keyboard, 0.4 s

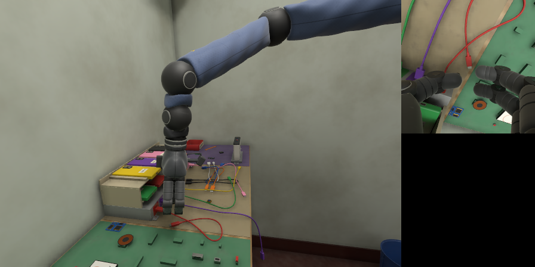R -100 335 509, -13 99 -2, 15 0 -99, 18, tips 0 -21 158, 15 20 160, -15 20 160. Base. Camera 1200, -1 23 97, 100 5 0

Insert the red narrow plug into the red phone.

> d9 f31 w2 i2 q7 l1 x2 thumb 0 1 0 index 0 -2 0 middle 0 -1 0
